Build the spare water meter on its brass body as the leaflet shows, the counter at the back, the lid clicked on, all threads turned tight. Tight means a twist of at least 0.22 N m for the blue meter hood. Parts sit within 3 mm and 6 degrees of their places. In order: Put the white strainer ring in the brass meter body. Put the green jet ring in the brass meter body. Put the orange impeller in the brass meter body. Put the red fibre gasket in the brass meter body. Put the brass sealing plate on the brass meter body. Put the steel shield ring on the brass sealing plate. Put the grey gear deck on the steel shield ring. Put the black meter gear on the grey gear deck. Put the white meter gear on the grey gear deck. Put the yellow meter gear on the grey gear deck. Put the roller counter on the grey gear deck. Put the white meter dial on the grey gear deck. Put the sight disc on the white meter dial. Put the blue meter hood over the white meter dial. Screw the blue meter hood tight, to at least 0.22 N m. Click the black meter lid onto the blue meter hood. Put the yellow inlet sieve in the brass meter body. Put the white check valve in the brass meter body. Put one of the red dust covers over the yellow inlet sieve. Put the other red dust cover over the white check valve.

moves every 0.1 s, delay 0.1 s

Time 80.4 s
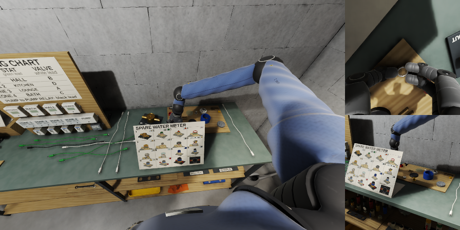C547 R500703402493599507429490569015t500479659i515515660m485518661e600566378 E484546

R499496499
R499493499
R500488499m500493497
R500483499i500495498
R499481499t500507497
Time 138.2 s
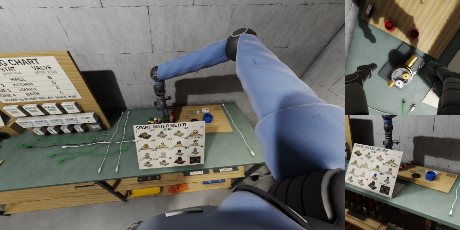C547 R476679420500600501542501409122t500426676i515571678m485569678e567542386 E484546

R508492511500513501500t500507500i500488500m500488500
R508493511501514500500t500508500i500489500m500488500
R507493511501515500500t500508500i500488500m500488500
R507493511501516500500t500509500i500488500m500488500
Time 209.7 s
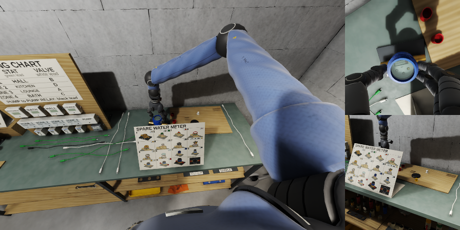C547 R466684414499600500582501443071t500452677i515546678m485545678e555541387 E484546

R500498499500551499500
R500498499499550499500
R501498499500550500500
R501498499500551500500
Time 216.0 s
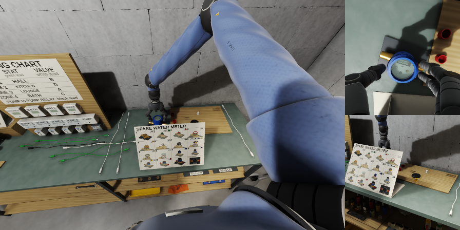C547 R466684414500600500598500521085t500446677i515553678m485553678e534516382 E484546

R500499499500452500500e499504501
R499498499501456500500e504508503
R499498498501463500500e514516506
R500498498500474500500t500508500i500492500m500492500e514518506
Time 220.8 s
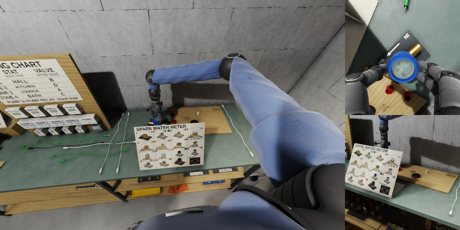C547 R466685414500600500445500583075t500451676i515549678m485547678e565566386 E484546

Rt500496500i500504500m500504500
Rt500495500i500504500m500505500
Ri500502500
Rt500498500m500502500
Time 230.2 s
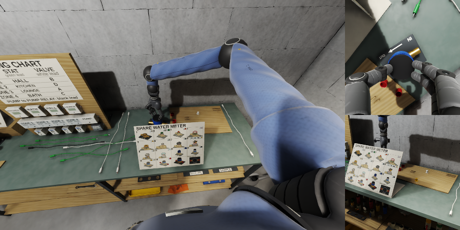C546 R465678416500600500428500570047t500464675i515533677m485534677e560552388 E484546

R501498498
R500496498
R500496498
R500496498
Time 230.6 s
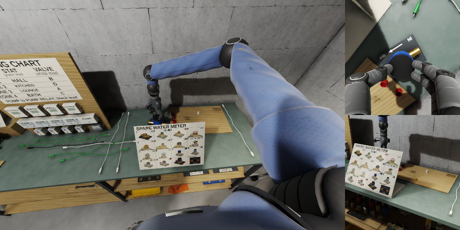C547 R465677414500600499428501570047t500464675i515534678m485534677e561551387 E484546

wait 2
Rt500508499i500493499m500494499
Rt500501500i500500499m500500499
Rt500492501i500508500m500507501
Rt500489501i500510500m500510501
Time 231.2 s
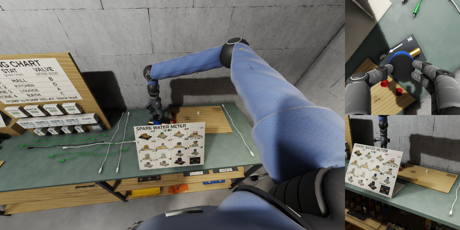C547 R465677414500600499428500570048t500465676i515535678m485535677e562551387 E484546

Rt500490501m500509501
R499499499
hold
hold
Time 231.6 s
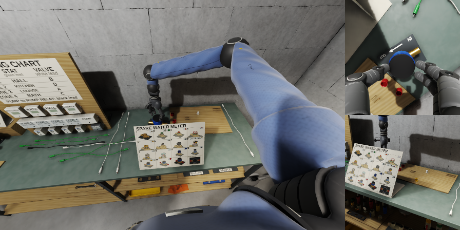C547 R465677415500600500428500570067t500454677i515544678m485544678e562551387 E484546

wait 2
R500495498
R503490498t500504500i500496500m500496500
R518485496t500512500i500488500m500488500
R535484493500501500500t500512500i500488500m500488500e535489495
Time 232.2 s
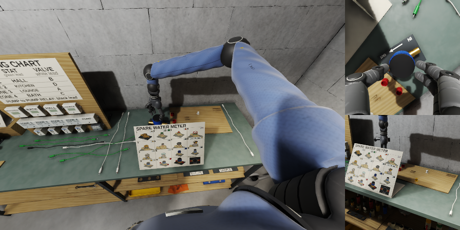C547 R467674414500600500428500570064t500456677i515542678m485543678e566549387 E484546

R549489491500502500500t500513500i500487500m500487500e547490492
R554496490t500513500i500487500m500487500
R554502490500502500500t500503499i500498499m500498499
R553507490500502499500t500506498i500495498m500494498
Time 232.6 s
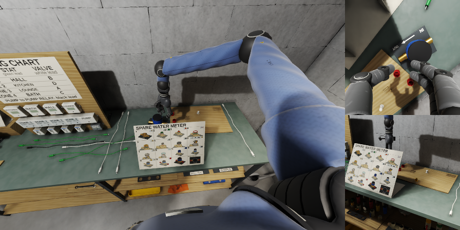C547 R487670411499600500430499571031t500473677i515526678m485527679e587545383 E484546

R552510490500502499500t500502500i500499500m500498500e544504486
R552511490499502499500t500506499i500495499m500495499
R552512490499502500500t500509498i500493499m500493499
R553515490500503500500t500501501i500498501m500498501
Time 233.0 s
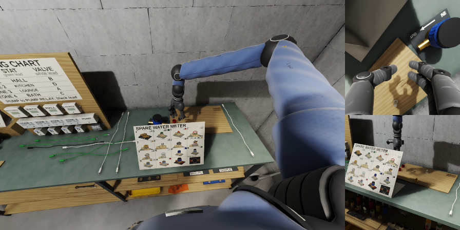C547 R510676407500600500432500573024t500477676i515523677m485523677e607548375 E484546

R552515491t500500501i500500501m500499500e541509479
R551515491500502499500t500504499i500496499m500496499e538507479
R551515491t500498500i500500501m500501500e539506477
R551516490500502500500t500497501i500501501m500501501e538507475
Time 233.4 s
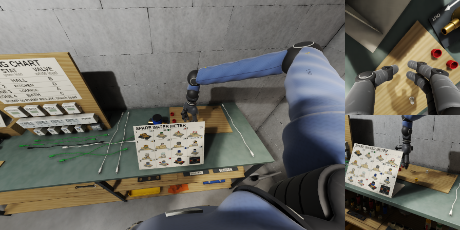C547 R532682404500600500434500576016t500481675i515520677m485519677e625550366 E484546

R546516491i500502501
R539515492
R522508496
R507502498
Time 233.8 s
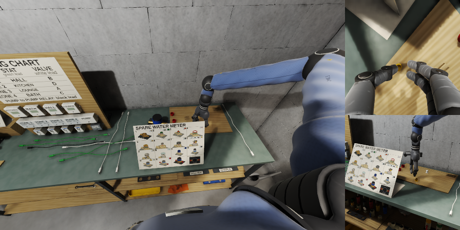C546 R550689401499600500436500576022t500477677i515521678m485521678e636553358 E484546

R499498499500500499500
R498498499
R498499499
R499504498
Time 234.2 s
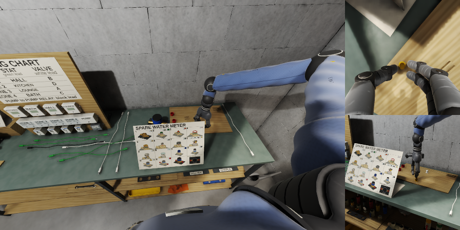C547 R551689401500600500435500576022t500477677i515521678m485521678e636553358 E484546

R500509497
R499515498
R499517499
R499513498
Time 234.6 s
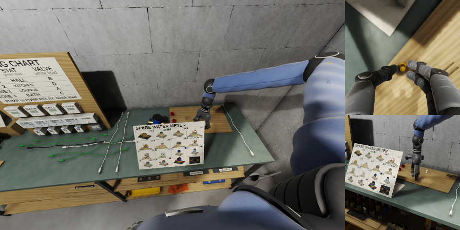C546 R551694401500600500435500576022t500477677i515521678m485521678e635557359 E484546

R499507499
hold
hold
Rt500505500i500495500m500496500
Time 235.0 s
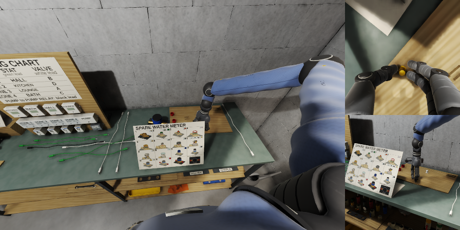C547 R551698401500600500435500576022t500477677i515521678m485521678e635558359 E484546

Ri500494500m500495500
Rt500505500i500494500m500495500
Rt500505500i500494500m500495500
Rt500505500i500494500m500495500
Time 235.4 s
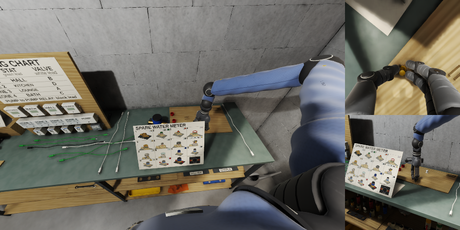C547 R551698401500600500435500576013t500482677i515516678m485517678e635558359 E484546

Rt500501500i500494500m500499500
Rt500499499i500494499
Rt500504499i500498499m500496499
Rt500506498
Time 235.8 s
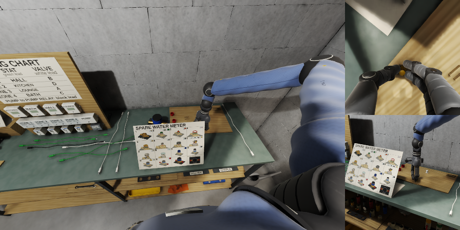C547 R551698401500600500435500576007t500483677i515509678m485516679e635558359 E484546

Rm500496499
Rt500504499
R500497498m500495498
R500493499
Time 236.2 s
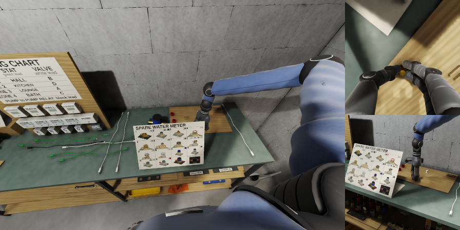C547 R551698401500600500435500576005t500485677i515509678m485516679e635558359 E484546

R499487499e500493500
R499484499
R499488499
hold
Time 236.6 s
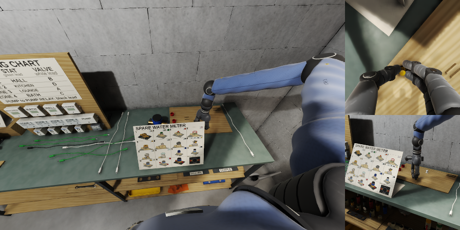C547 R551694401500600500435500576005t500485677i515509678m485516679e636555358 E484546

hold
hold
R487497501498501509500
R475495503496502519500
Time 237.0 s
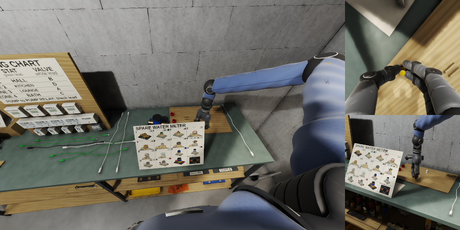C547 R551693401500600500435500576005t500485677i515509678m485516679e636555358 E484546

R472495504494503528500
R474496505493503533500e531519471
R476497505492503536500e528523471
R477498506492503537500e521528476
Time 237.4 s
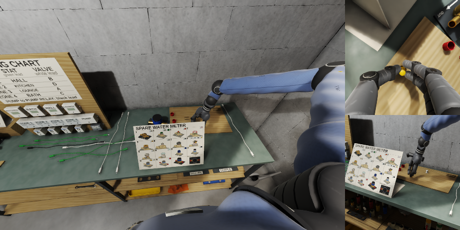C546 R539692402465593492441485579005t500485677i515509678m485516679e645561350 E484546

R478500505492503535500e512528483
R478501504493503533500e503529492
R476504504493503530500e496534497
R473509504494502527500e489542501
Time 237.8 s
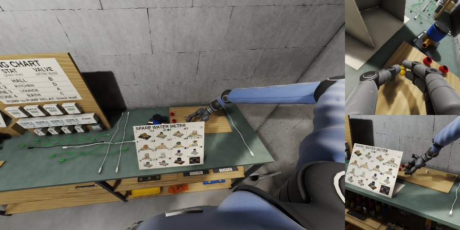C546 R526692405422561483458469585005t500485677i515509678m485516679e649575344 E484546

R477511503495502521500e486539504
R487511501498501512500e490529501
R495510499
R499507498
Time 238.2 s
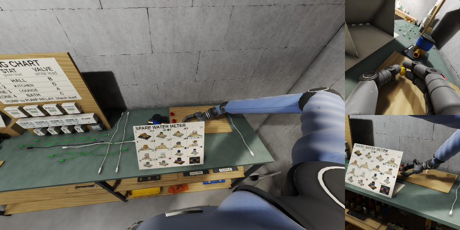C547 R519696406410540481466465587005t500485677i515509678m485516679e645586345 E484546

R500504498500501500500
hold
hold
R499499500
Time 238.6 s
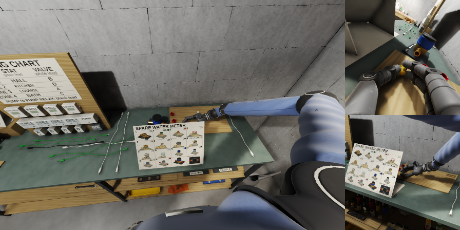C546 R519698406410539482467465588005t500485677i515509678m485516679e645587345 E484546

hold
Rt500501499m500497499
Rt500500501m500500501
Rt500498500i500502500m500502500
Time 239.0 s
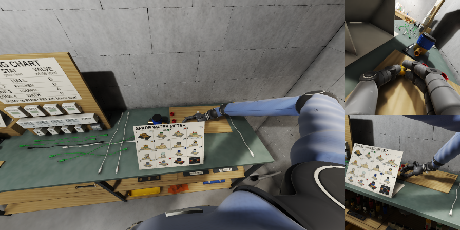C547 R519698406410539482467465588006t500485677i515509678m485517679e645587345 E484546

Rt500497500i500503500m500503500
Rt500496499i500505500m500504499
Rt500493499i500511500m500507499
Rt500492499i500512500
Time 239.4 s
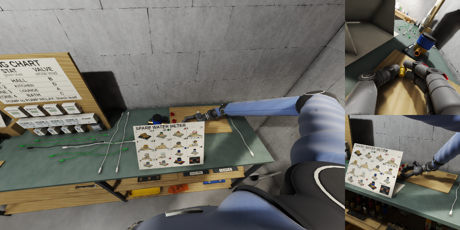C547 R519698406410539482467465588013t500481677i515513678m485520679e645587345 E484546

Rt500494500
Ri500505501m500501500
hold
R498497499501500496500
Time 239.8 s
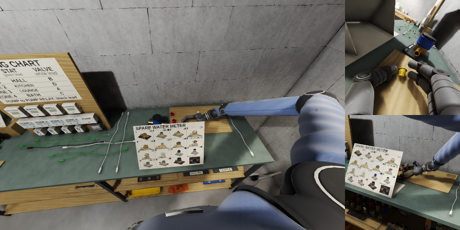C547 R519698406410539482467465588027t500474676i515523678m485525678e645587345 E484546

R496496498502500488500i500501500
R494493498503501479500
R494492497504501473500
R494491497504501471500e486465521
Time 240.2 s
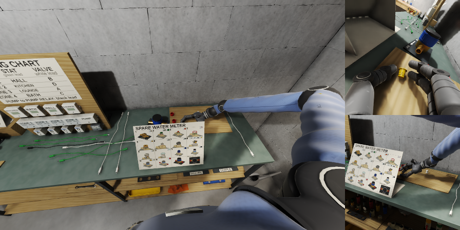C547 R517698406420558485461470587028t500474677i515524678m485525678e644577348 E484546

R493492497504501470500
R492493498504501469500
R492494498504501469500
R492493498505501471500e456476535
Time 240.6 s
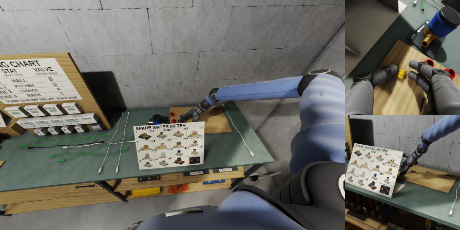C546 R516696405450586490453483587028t500474677i515525678m485525678e633566359 E484546

R492493498504500475500e454478533
R495495498503500482500e462485525
hold
hold
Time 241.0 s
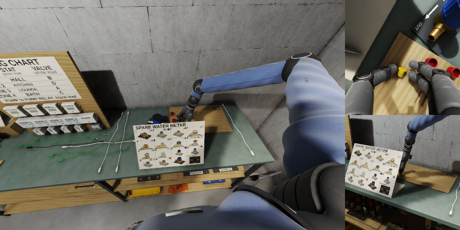C547 R515695405478597496450492586028t500474677i515525678m485525678e621559368 E484546

R500500498500500498500
hold
R498498499
R497500499500498500500
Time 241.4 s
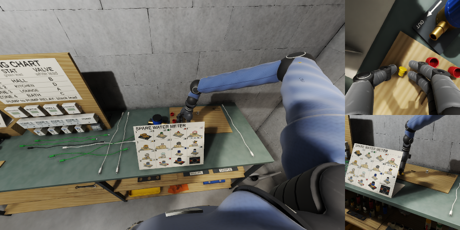C547 R515695405480598496450493586028t500474677i515525678m485525678e619559369 E484546

R495502499500494500500
R495505499500493500500
R497507499
R499506499
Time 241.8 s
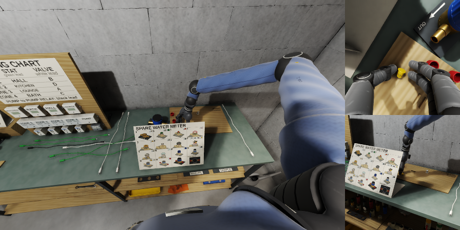C547 R514697405480598494444493582028t500474677i515525678m485525678e617560371 E484546

R500504499
hold
R500500498
Rt500504500i500495500m500495500
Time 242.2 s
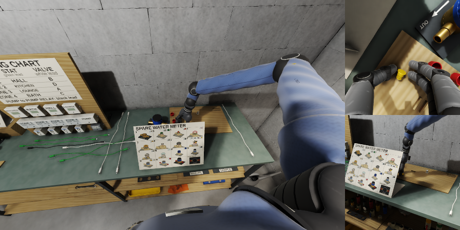C547 R514699405480598494444493582028t500474677i515525678m485525678e616561371 E484546

Rt500505500
Rt500505500i500495500m500494500
Rt500505500i500495500m500495500
Rt500501499i500499499m500498499
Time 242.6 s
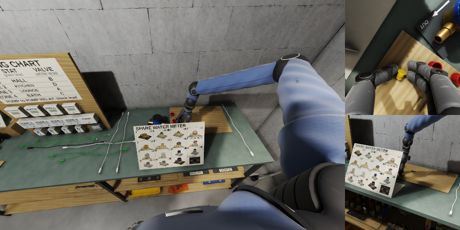C547 R514699405480598494444493582019t500479677i515520678m485520679e617561371 E484546

hold
hold
hold
R499498499t500501500m500499500
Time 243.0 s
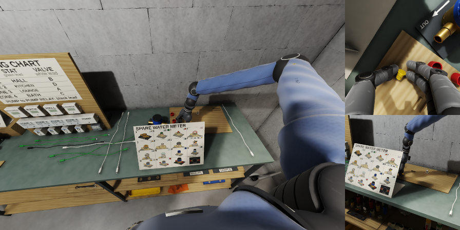C547 R514699405480598494444493582019t500478676i515519677m485520678e617561371 E484546

R499497499
R499494499
R499490499
R499487499
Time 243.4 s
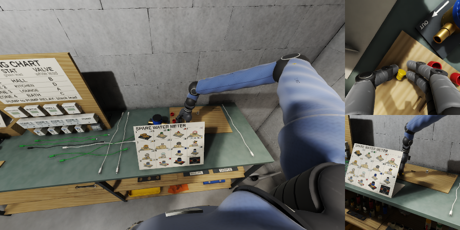C547 R514698405480598494444493582019t500478676i515519677m485520678e617560370 E484546

R499490499
hold
hold
hold
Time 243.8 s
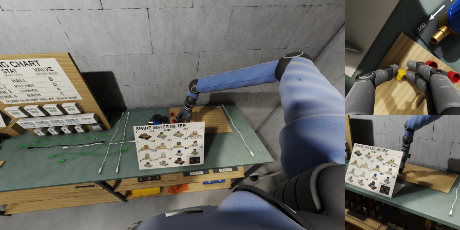C547 R513695405480598494444493582019t500479676i515519677m485520678e617559370 E484546

R487489507
R474478515500502499500e475490514
R464471521500503498500e465485519
R460471523500504497500e460487519
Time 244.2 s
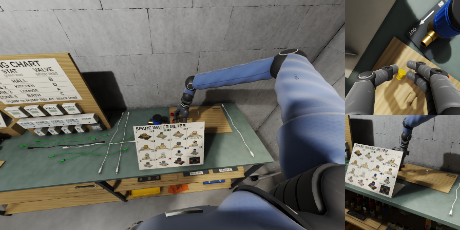C547 R506690410481598495445494584019t500478676i515519677m485520678e612557373 E484546

R458471524500505496500e456490519
R457471523500506496500e454489518
R456474521500507496500e451489517
R454476519500507496500e446491515
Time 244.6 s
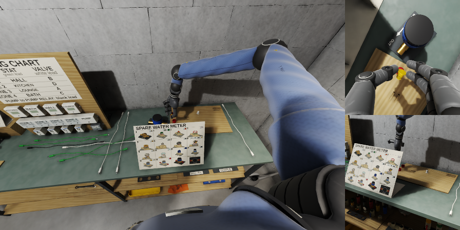C547 R487677421486599495453497588019t500479676i515519677m485520678e589550382 E484546

R451481517501507495500e443493514
R448486514501508495500e440497512
R446489511501509495500e435498509
R446498507501509495500e434505507
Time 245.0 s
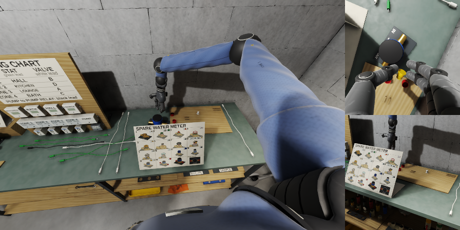C547 R466670428493600497464500593019t500479676i515519677m485520678e564546387 E484546

R448509500501508495500e437513504
R451518494502508495500e439518501
R457532485502507496500e446525499
R462533482502506497500
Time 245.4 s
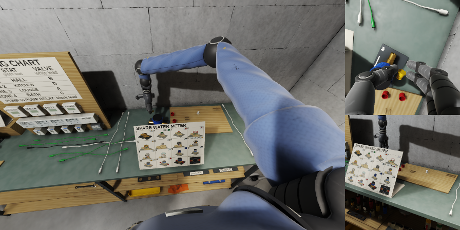C547 R445678426499600498475501597019t500479676i515519677m485520678e539553387 E484546

R469536478501504498500
R476536477501503499500
R490529484
R502523491e497514499
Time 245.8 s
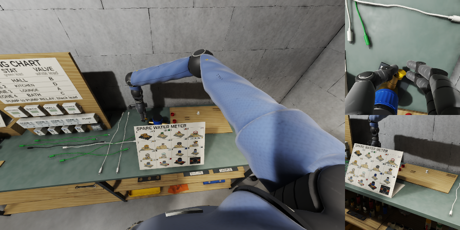C547 R436694419502600499480501598019t500479676i515519677m485520678e528564385 E484546

R505512497501500500500e498507500
hold
R499498499500500500500
hold
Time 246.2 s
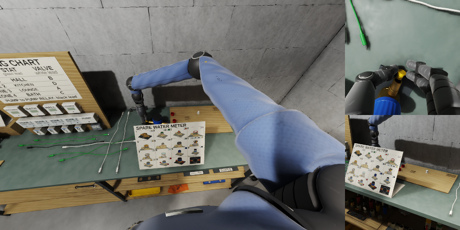C547 R437696418502600500480500598019t500479676i515519677m485520678e528564385 E484546

R500499498
R503500499
R506502499500499500500
R508501499
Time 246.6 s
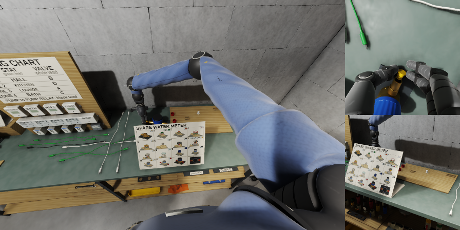C547 R439697418502600500479501598019t500479676i515519677m485520678e530565386 E484546

R508500498
R510499497m500498499
R512499496
R511498497
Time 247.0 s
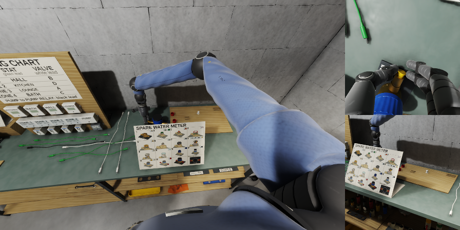C547 R442697418502600500479501598019t500479676i515519677m485520678e533565386 E484546

R507498498
R503499499500500499500m500499500
R501499499
Rt500501500
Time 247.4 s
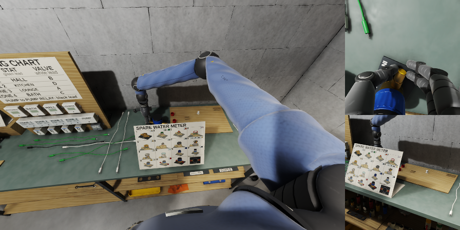C547 R445697417502600500479501598019t500478676i515519677m485521678e536564386 E484546

hold
hold
Rt500501500m500499500
Rt500499500i500501500m500501500
